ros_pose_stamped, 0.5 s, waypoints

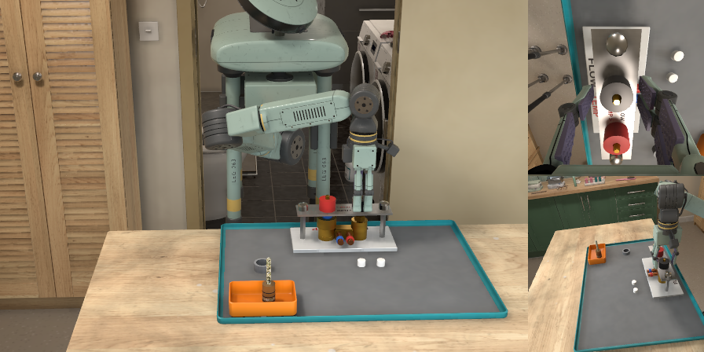R 623 173 119, 1 0 -100, 100 0 1, 58. Base. Camera 2307 -104 879, -92 2 -38, 3 100 0
pose: {position: {x: 0.6225, y: 0.1732, z: 0.1187}, orientation: {x: 0.707, y: 0.707, z: 0.002, w: 0.002}}
gripper: {position: 0.0583}
base: {forward: 0.0000, left: 0.0000, turn_left: 0.000}

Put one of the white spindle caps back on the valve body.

pose: {position: {x: 0.6693, y: 0.1697, z: 0.1660}, orientation: {x: 0.707, y: 0.707, z: 0.002, w: 0.002}}
gripper: {position: 0.0362}
base: {forward: 0.0000, left: -0.0001, turn_left: 0.000}
